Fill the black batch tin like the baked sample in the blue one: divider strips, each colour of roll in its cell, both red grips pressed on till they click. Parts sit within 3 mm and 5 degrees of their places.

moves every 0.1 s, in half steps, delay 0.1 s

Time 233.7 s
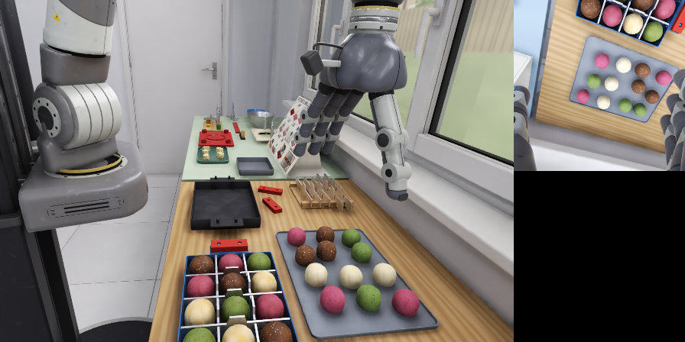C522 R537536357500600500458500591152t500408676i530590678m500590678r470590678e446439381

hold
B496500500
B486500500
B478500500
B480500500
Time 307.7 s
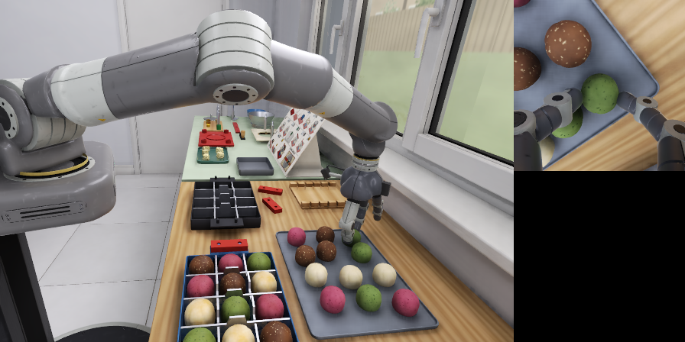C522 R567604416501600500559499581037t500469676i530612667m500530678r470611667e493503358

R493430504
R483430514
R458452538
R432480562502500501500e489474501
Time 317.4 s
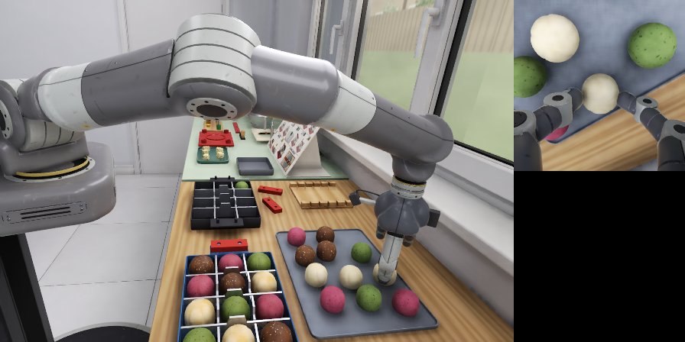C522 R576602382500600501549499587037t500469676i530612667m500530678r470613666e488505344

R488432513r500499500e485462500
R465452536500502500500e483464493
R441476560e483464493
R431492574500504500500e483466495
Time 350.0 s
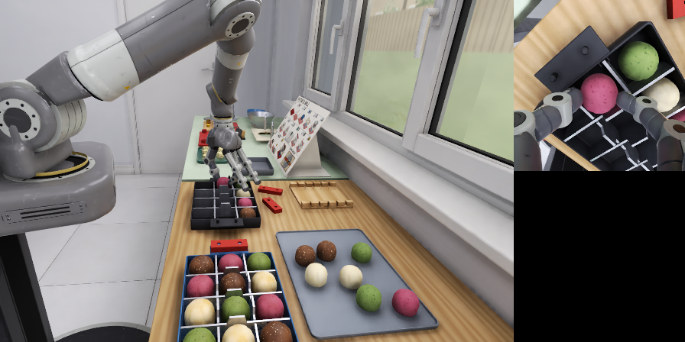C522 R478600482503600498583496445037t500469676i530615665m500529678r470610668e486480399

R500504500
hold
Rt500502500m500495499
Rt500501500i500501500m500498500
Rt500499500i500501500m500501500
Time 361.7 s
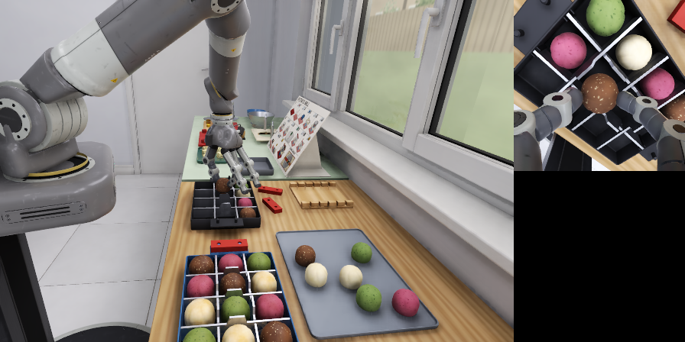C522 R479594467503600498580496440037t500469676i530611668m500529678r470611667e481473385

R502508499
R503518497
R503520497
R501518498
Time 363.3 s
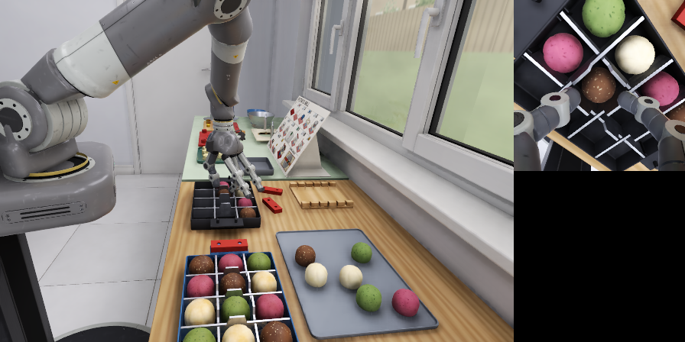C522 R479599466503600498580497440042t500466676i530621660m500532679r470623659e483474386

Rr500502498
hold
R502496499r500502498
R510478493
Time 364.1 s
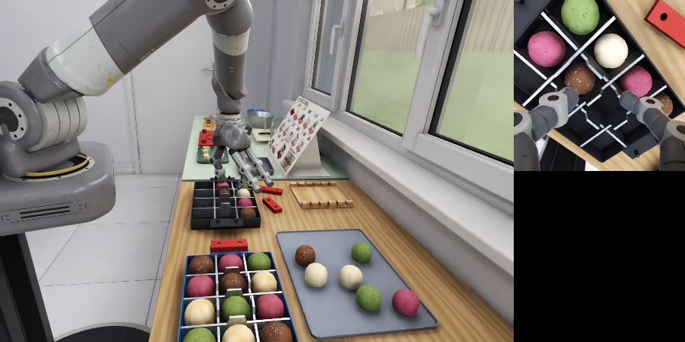C522 R487593461503600498580496441049t500463676i530624657m500535679r470625657e481472379

R585500437e498512441
R587500438e498512449
R587500438e498510458
R587500438e498512462
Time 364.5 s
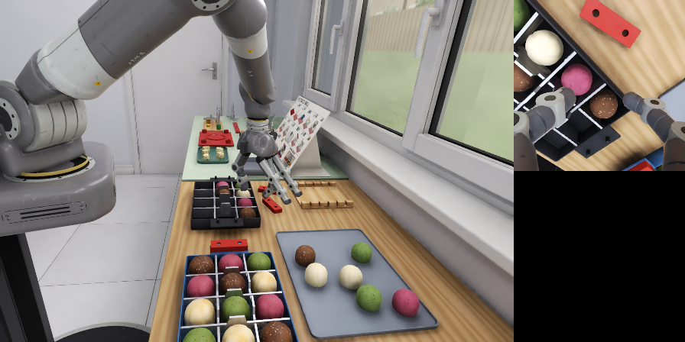C522 R506592447502600499580498441054t500461676i530624657m500538678r470625657e480474367

R585500437e500514465
R584500439e501516469
R585500437e503518474
R587500438500500500500
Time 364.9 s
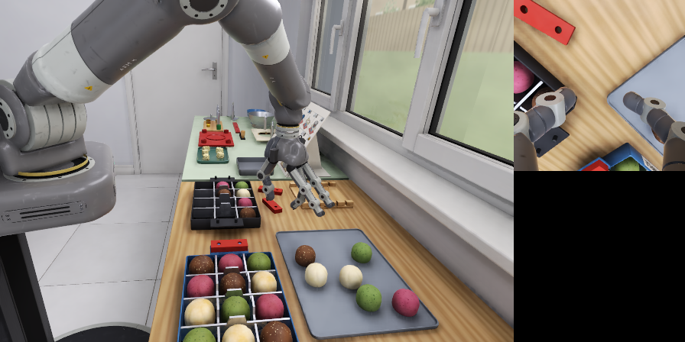C522 R525593433501600499580498441054t500460676i530624657m500538678r470625657e480477358

R587500438
R585500437
R584500439e512528487
R584500439500502500500e514534487
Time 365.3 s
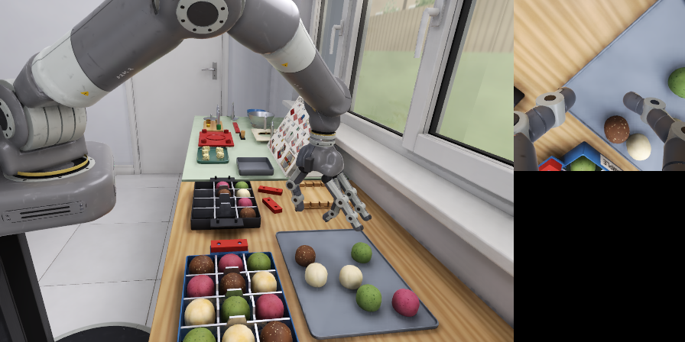C522 R546592418501600500581499441054t500460676i530624657m500538678r470625657e482483353

R585500437e516532494
R585500437e517532499
R581504442
R561516455
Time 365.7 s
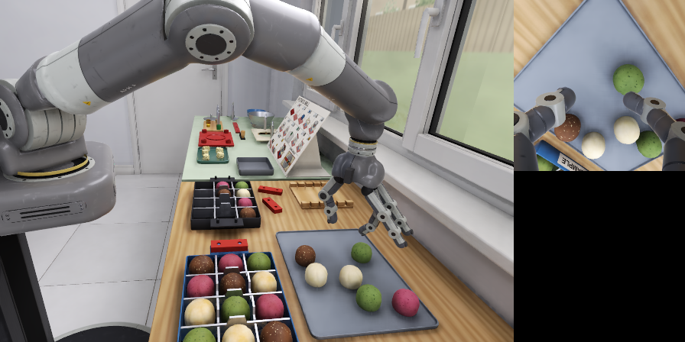C522 R563593406500600500580500440054t500460676i530624657m500538678r470625657e485489353

R539522472
R518516489
hold
R500498500
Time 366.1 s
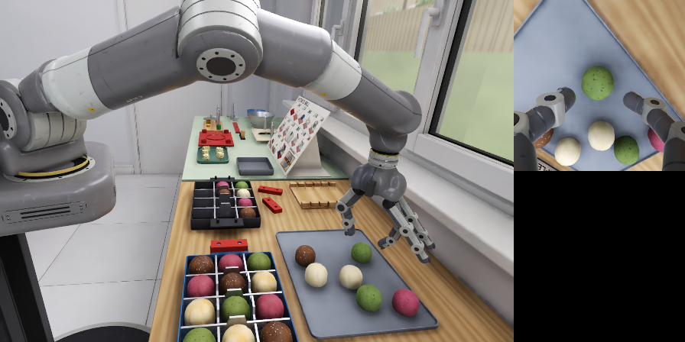C522 R570596400500600500580500440054t500460676i530624657m500538678r470625657e489495354

hold
hold
hold
R499516502
R498532501
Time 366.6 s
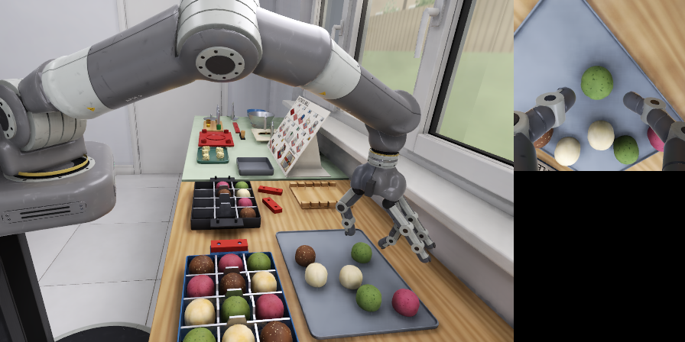C522 R570596400501600500580499440054t500460676i530624657m500538678r470625657e488495354

R497540503500498500500
R498534501
R498520499
hold
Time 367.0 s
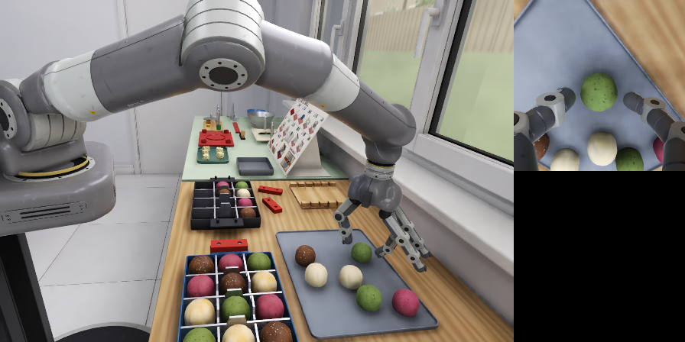C522 R570603401501600500581499441054t500460676i530624657m500538678r470625657e490498354

R500500500
Rt500505499m500496500
Rt500513499m500488500
Rt500513500
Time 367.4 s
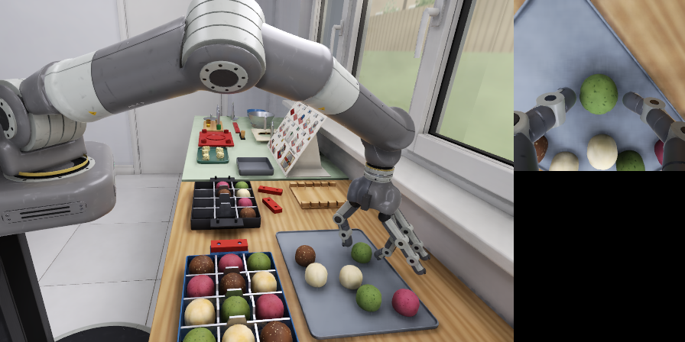C522 R570604401501600500581499441047t500464676i530624657m500534678r470625657e490499354

Rt500512500m500488500
Rt500499500m500499500
Rt500500499i500497502m500496499r500495504
Ri500495504m500496498r500493506
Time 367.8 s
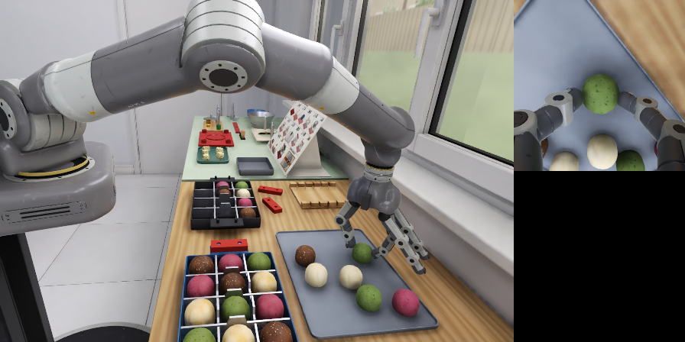C522 R570604401501600500581499441038t500469676i530624657m500531679r470625657e490499354

Rt500505499i500495504m500493498r500493506
Ri500492506r500492506
Ri500492506r500493505
Ri500493505
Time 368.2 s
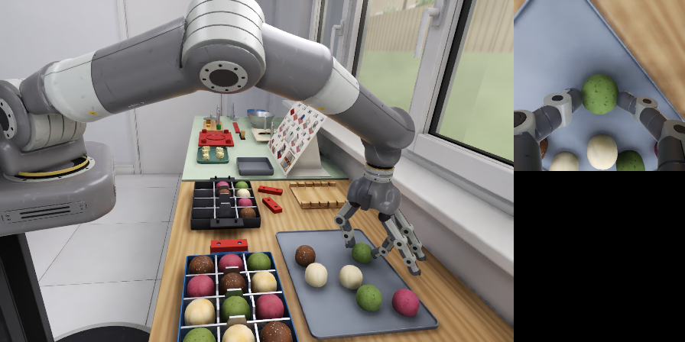C522 R570604401501600500581499441037t500469676i530617663m500529678r470616664e490499354

R500496500i500496503r500496503
R500474500e495492494
R498448501
R491430504
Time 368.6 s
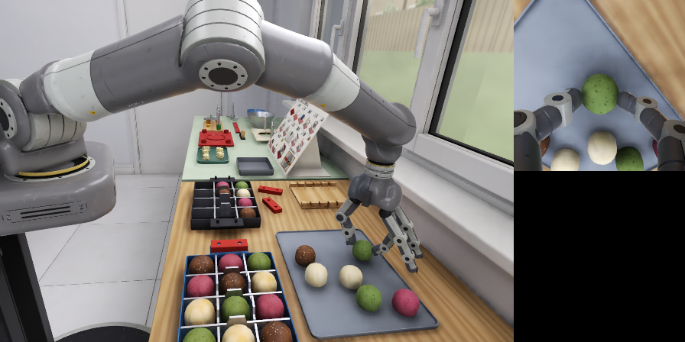C522 R570600401501600500581499441037t500469676i530611667m500530678r470611668e490498354

R480430513
R450452529e476456491
R420480546
R407494554
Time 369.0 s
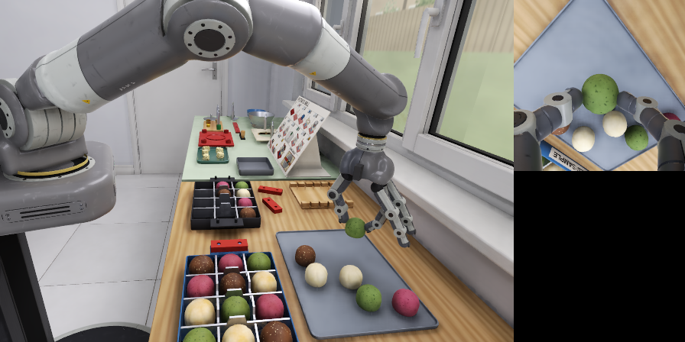C522 R561589405501600500581499441037t500469676i530611667m500530678r470611668e485488352

R404498558
R403500555500500500500e478468498
R403500555e480472498
R405500556e481472507
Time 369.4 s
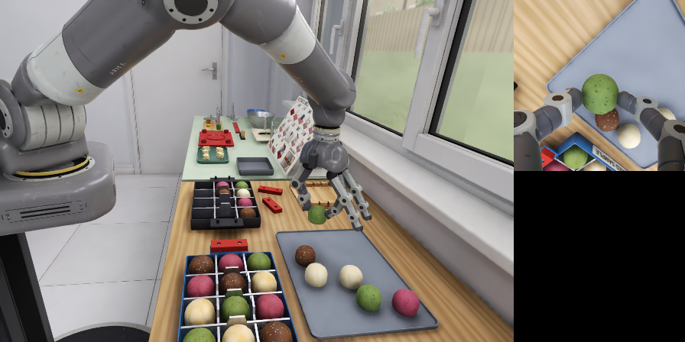C522 R540588417502600499581498441037t500469676i530611667m500530678r470611668e479479352

R405500556e484474512
R403500555e487476515
R405498554e490476520
R405498556500500500500e493478525
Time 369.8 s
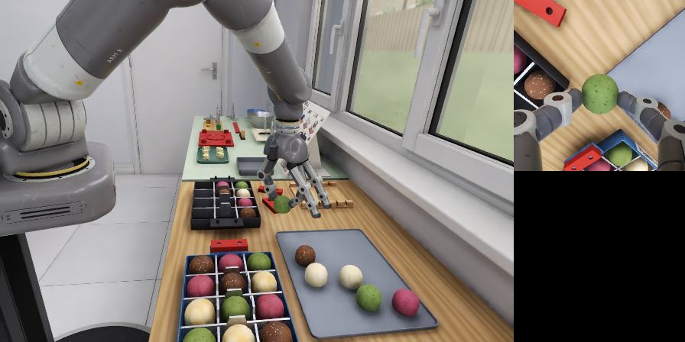C522 R519588430502600499581498441037t500469676i530611667m500530678r470610668e475473354

R405500556e494480527
R404500558e497484532
R405500556e500486537
R405502556e503488540
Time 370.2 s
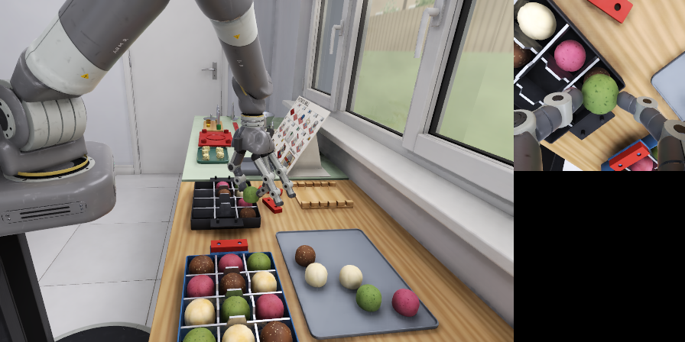C522 R498588442503600499580497441037t500469676i530611667m500530678r470610668e474468361

R411506549e504492543
R438522534e512504539
R467536520e521516529
R488528507e516516515
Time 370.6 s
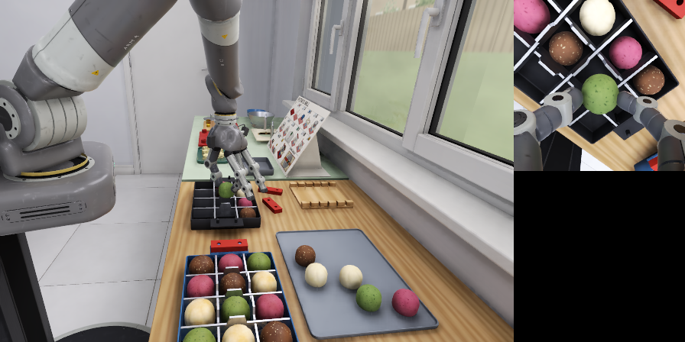C522 R482592451503600498580496441037t500469676i530611667m500530678r470610668e475466370

R498510501500500500500e505508504
Re501502498
hold
hold
hold
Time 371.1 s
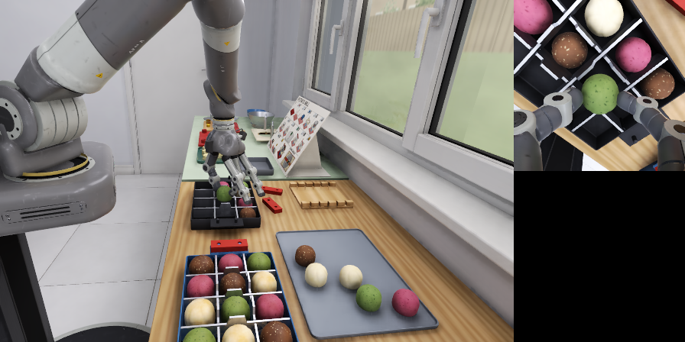C522 R481594452503600498580497441037t500469676i530611667m500530678r470610668e477468372

R503508497503500505500
R506520495506500508500
R506526495505500506500
R502524499501500502500
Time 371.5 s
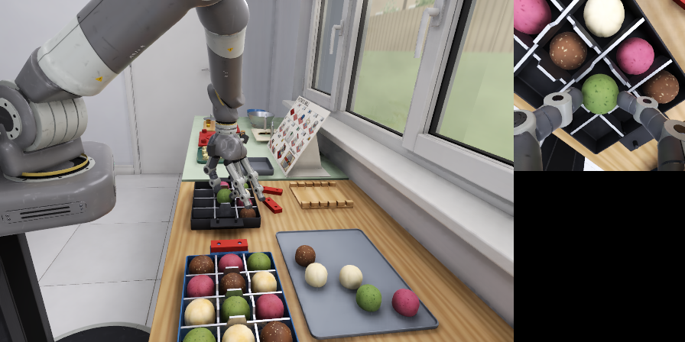C522 R482598451499600501580501441037t500469676i530611667m500530678r470610668e479471370

R499514502
Rt500503499i500499500m500496499
Rt500501500i500499500m500499500
Rt500499500i500501500m500501500
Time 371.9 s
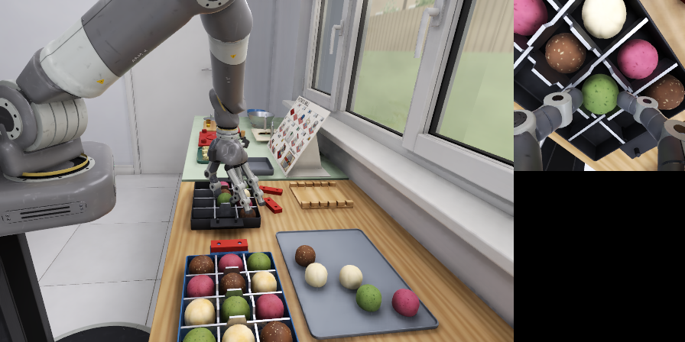C522 R482600451498600501580502441037t500469676i530610668m500530678r470610668e480473370

Rt500498500i500501500m500502500
Rt500497500
Ri500502498r500503498
Ri500508494r500508494
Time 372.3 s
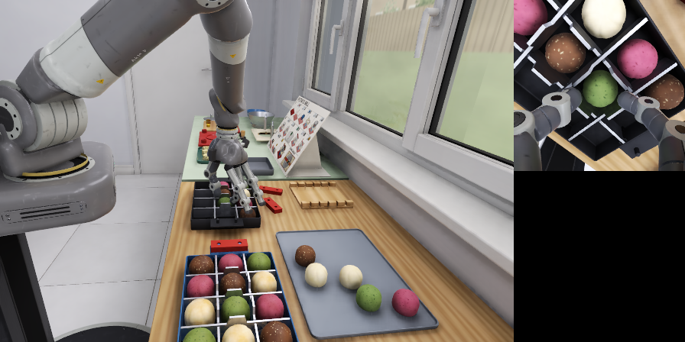C522 R482600451499600501580502441041t500467676i530611668m500532678r470611668e480472370

Ri500510492r500511492
Ri500509493r500510492
Ri500506495r500507494
Ri500504496
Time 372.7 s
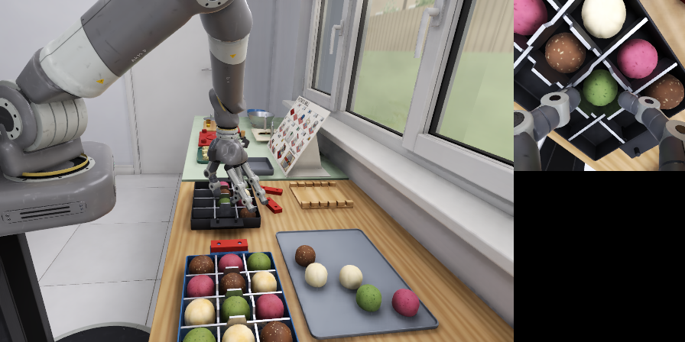C522 R482600451499600501580502441043t500466676i530621660m500532678r470622660e480472370

R501496498r500505496
R506476493500496500500
R513458485500492500500t500497500m500503500r500503497
R530464461500482500500t500494500m500506500e477488450
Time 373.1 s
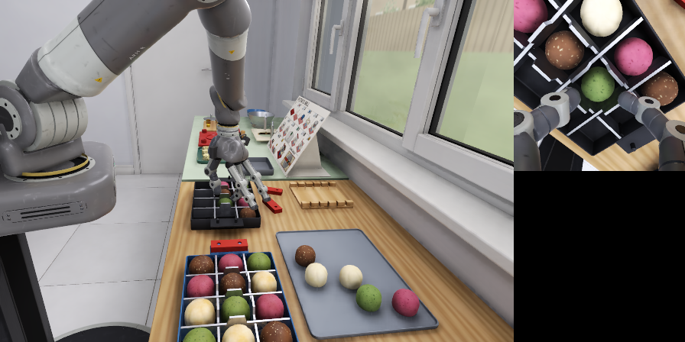C522 R483595449499600501582502443044t500466676i530624657m500532678r470625657e477470368

R550482435500470500500i500501500e482500434
R560496424500464500500e482506434
R560500424500464500500e482506441
R559500425498466499500e482508447
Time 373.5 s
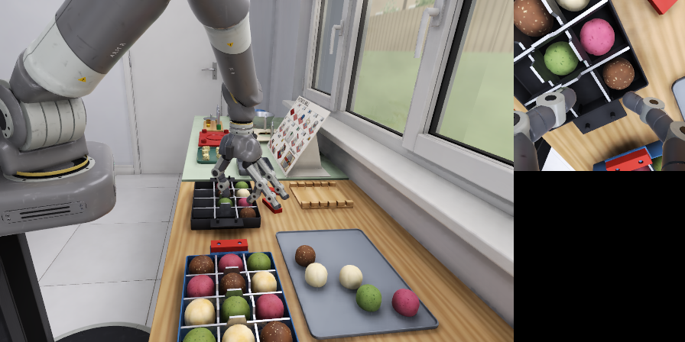C522 R493593436499600501593502462054t500461676i530626656m500538678r470624657e474470357

R560500424498464499500e481508451
R560500422498464499500e480508453
R560500422499466498500e481508457
R560500424499464498500e483510460
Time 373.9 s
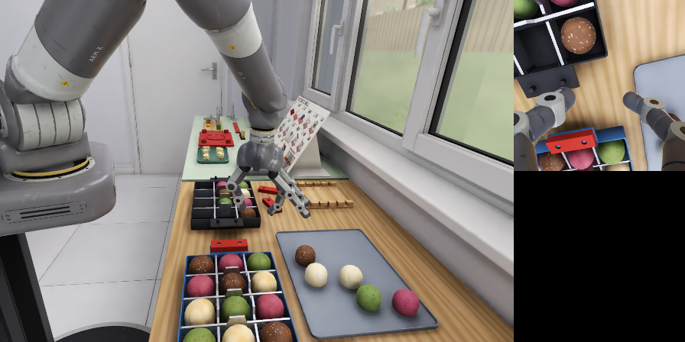C522 R508592417499600501600501492054t500460676i530625657m500538678r470624657e468472342

R560500424498464499500e485512465
R560500424498464499500e487514467
R560500424501464498500e488514469
R560500424501466498500e489514472
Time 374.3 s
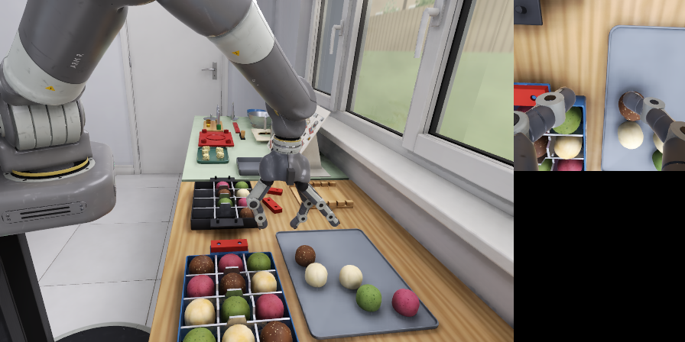C522 R522592400499600501598501520054t500460676i530625657m500538678r470624657e465476334

R560500424499466498500e495518476
R559502425499464498500e497520476
R554504428498466499500e500520479
R543514444498474499500
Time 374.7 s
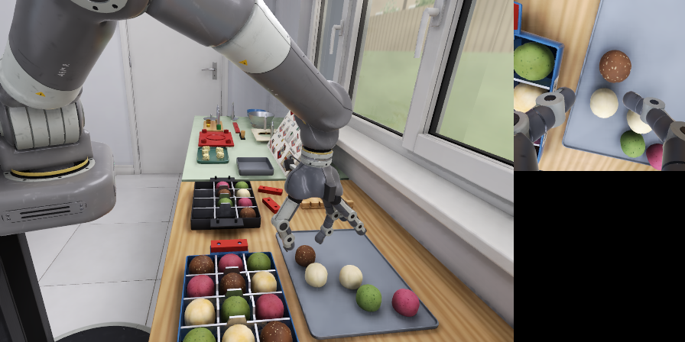C522 R533593386500600501591500542054t500460676i530625657m500538678r470624657e464479330

R529522465499484498500
R513516483499492498500
R504504495
hold
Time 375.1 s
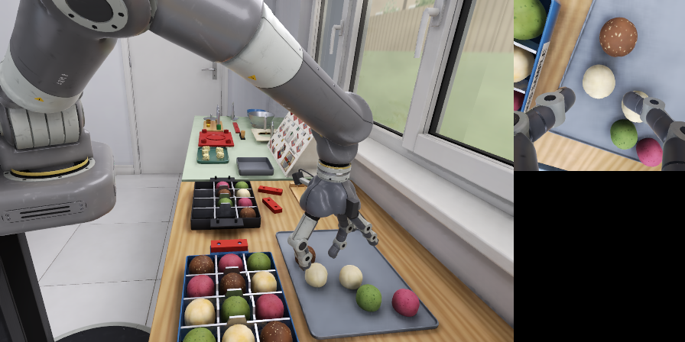C522 R538596379500600500585500552054t500460676i530625657m500538678r470624657e466483327

hold
R499516502
R499532502
R499540504
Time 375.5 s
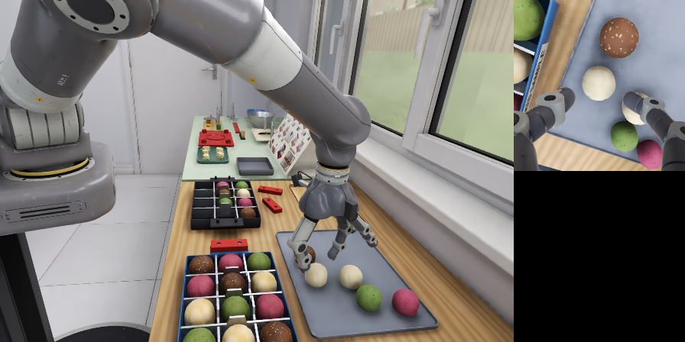C522 R538598379500600500586500552054t500460676i530625657m500538678r470624657e466484327

R498534501
R498520499e504516493
hold
hold
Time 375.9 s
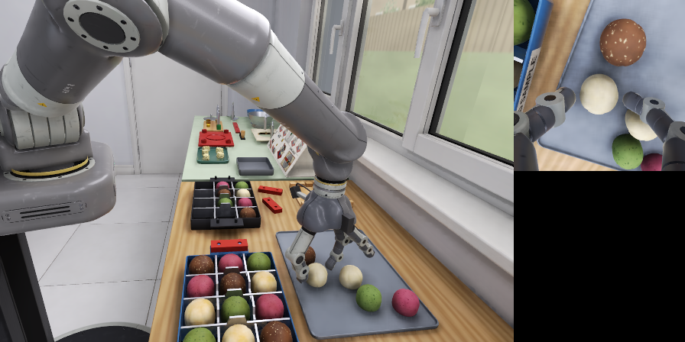C522 R538604379500600500586500552054t500460676i530625657m500538678r470624657e468487327

Rt500505500m500495500
Rt500513500m500487500
hold
Rt500513500m500487500
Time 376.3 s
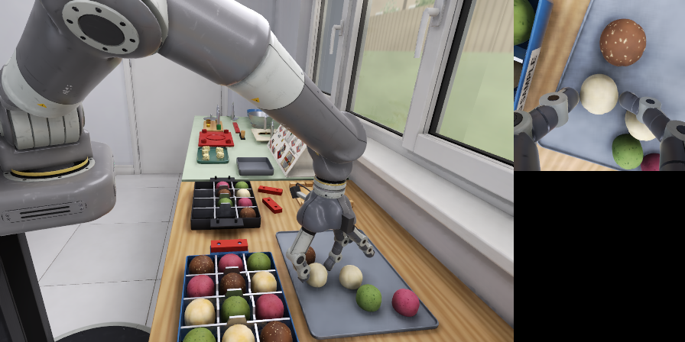C522 R538604379500600500586500552041t500467676i530625657m500531679r470624657e468488327

Rt500502498i500499501m500497498r500498501
Rt500501498i500496503m500496497r500494505
Ri500494505m500496497r500493506
Ri500495504
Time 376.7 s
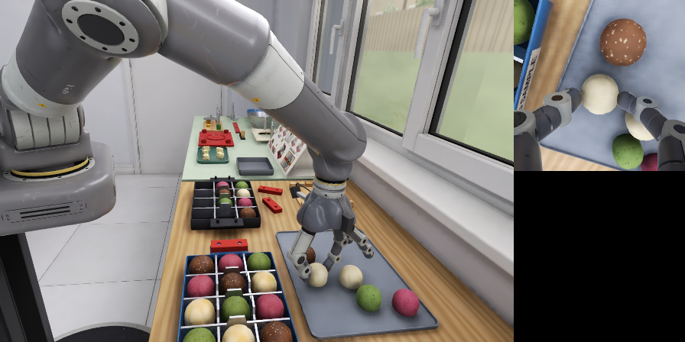C522 R538604379500600500586500552038t500468676i530622659m500530678r470621660e468488327

Ri500493506r500493505
Rt500503499i500493505r500493505
hold
R499496502i500499500
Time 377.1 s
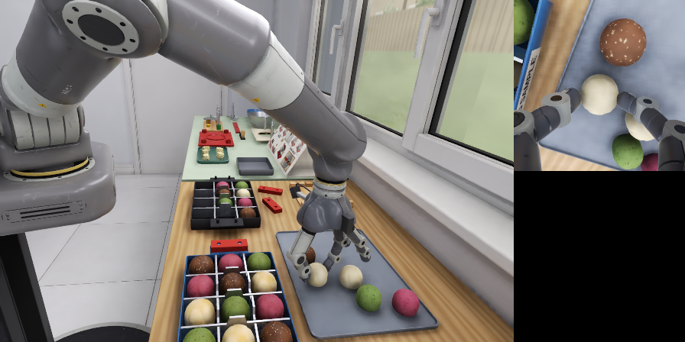C522 R538604379500600500586500552038t500468676i530614666m500530678r470613666e468488327

R499476502i500498501r500498501
R500454500
R498438501
R491434510
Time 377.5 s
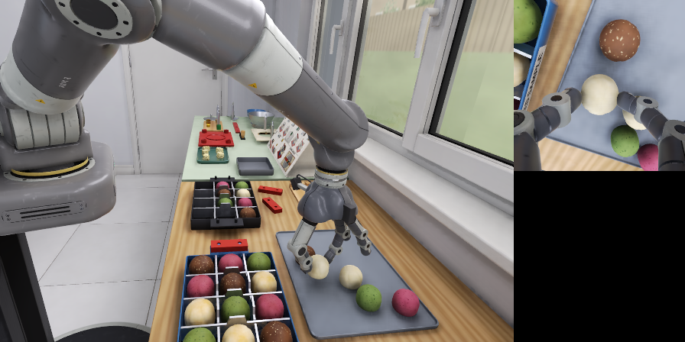C522 R538598379501600500586499552038t500468676i530612667m500530678r470610668e467485327

R470450533500494500500e478470504
R448472556502488501500
R435490567502486501500
R431496572500486500500
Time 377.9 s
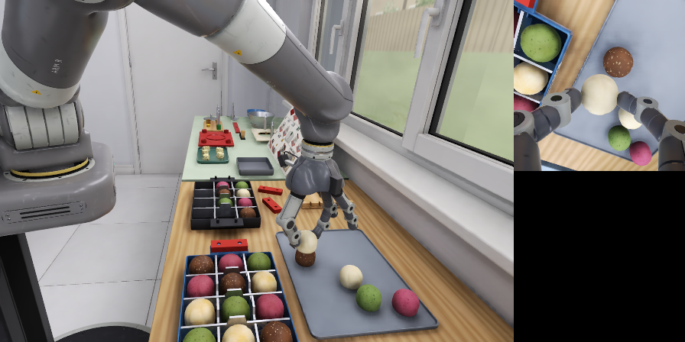C522 R530588388501600501582498557038t500468676i530611667m500530678r470610668e462477329

R431500574500486500500e500484515
R431500572502486501500e502490513
R432500570502486501500e505490518
R429500573502486501500e508490523
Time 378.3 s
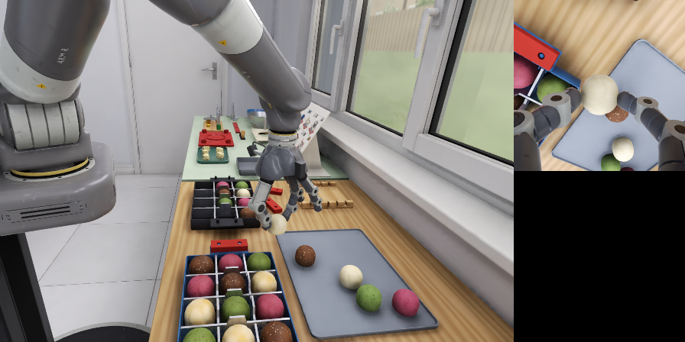C522 R515588404502600501576498565038t500468676i530611667m500530678r470610668e461473332

R428500575502486501500e513490527
R431500572502486501500e516492530
R431498572502484501500e520494533
R429500571502484501500e522496538
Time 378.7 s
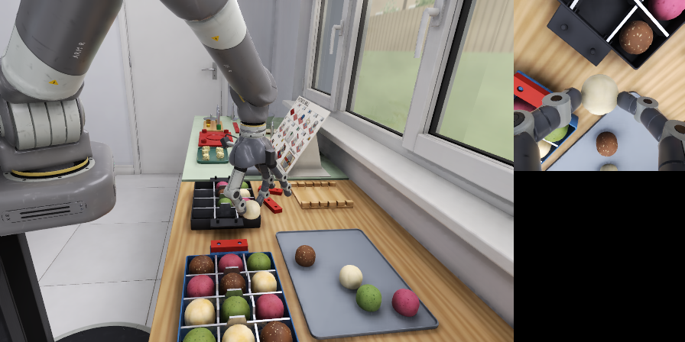C522 R499588420502600502568497573038t500468676i530611667m500530678r470610668e464470339

R432504570502486501500e525498543
R437510565502488501500e529502544
R458522544502492501500e529510536
R479534521502496501500e527518522
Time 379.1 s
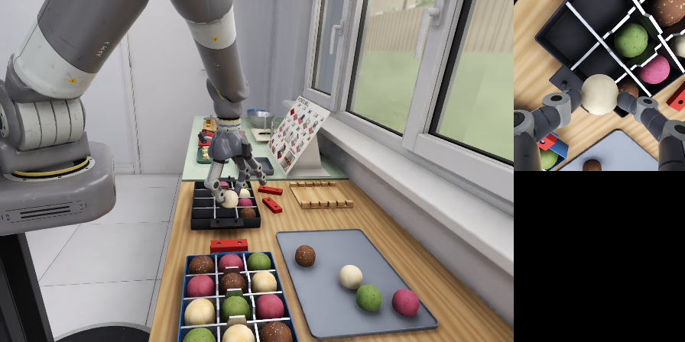C522 R485590434502600502560497580038t500468676i530611667m500530678r470610668e469469348

R492526506
hold
hold
hold
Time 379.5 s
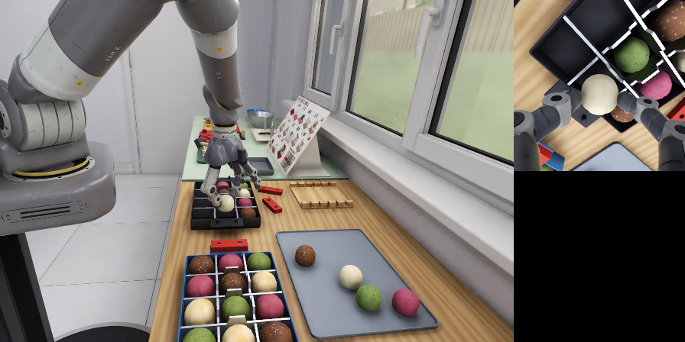C522 R483594436502600503560497580038t500468676i530611667m500530678r470610668e473472351

R503516497500498500500
R504530495
R503532497
R501526498
